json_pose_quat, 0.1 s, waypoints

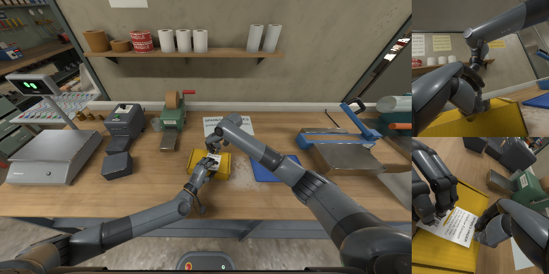R 593 -47 946, -8 -19 -98, 38 90 -21, 6, tips 17 35 124, 24 58 125, 6 58 124, -14 58 121. L 480 -39 964, 62 -65 -44, -55 4 -83, 32, tips 17 -22 123, 26 -71 125, 6 -71 125, -15 -71 121. Base. Head 0 46. Camera 128 1 1536, 70 0 -72, 0 -100 0
{"right": {"position": [0.593, -0.047, 0.946], "rotation": [0.020, -0.197, -0.975, 0.102], "gripper": 0.006, "thumb": [0.017, 0.035, 0.124], "index": [0.024, 0.058, 0.125], "middle": [0.006, 0.058, 0.124], "ring": [-0.014, 0.058, 0.121]}, "left": {"position": [0.480, -0.039, 0.964], "rotation": [0.098, -0.458, 0.713, -0.522], "gripper": 0.032, "thumb": [0.017, -0.022, 0.123], "index": [0.026, -0.071, 0.125], "middle": [0.006, -0.071, 0.125], "ring": [-0.015, -0.071, 0.121]}, "base": [0.000, 0.000, 0.000], "head": [0.001, 0.800]}

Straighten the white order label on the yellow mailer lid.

{"right": {"position": [0.592, -0.053, 0.935], "rotation": [0.023, -0.196, -0.974, 0.110], "gripper": 0.009, "thumb": [0.017, 0.035, 0.123], "index": [0.025, 0.064, 0.127], "middle": [0.006, 0.059, 0.125]}, "left": {"position": [0.486, -0.038, 0.964], "rotation": [0.097, -0.459, 0.713, -0.521], "thumb": [0.017, -0.023, 0.123], "index": [0.026, -0.071, 0.124]}, "base": [0.000, 0.000, 0.001]}
